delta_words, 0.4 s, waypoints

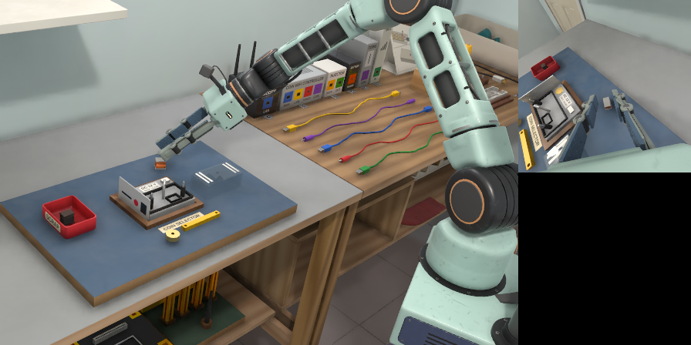R -94 679 1219, -71 68 -18, -25 0 97, 33. Camera 757, 8 50 86, 99 -15 0

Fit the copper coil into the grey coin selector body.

R down 23 away 1 tipaway 0
